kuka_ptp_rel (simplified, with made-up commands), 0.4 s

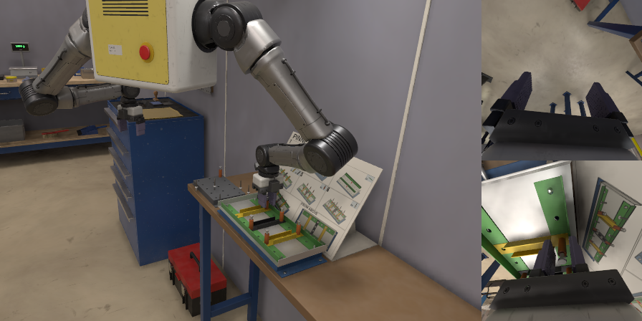R joints 7 46 -59 110 29 -74 -3, 270 -235 63, 1 0 -100, 86 -50 1, 26. L joints -27 45 7 126 43 -94 20, 265 411 211, 0 0 -100, 0 -100 0, 94. Torso joints 632. Base. Camera -724 -710 625, 81 48 -35, 52 -85 3

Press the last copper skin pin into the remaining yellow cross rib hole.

R: PTP_REL {A1 2.05, A2 -0.32, A3 0.78, A4 5.72, A5 1.43, A6 -6.64, A7 1.92}
L: PTP_REL {A1 -0.02, A2 0.06, A3 0.10, A4 -0.02, A5 0.06, A6 0.00, A7 -0.04}
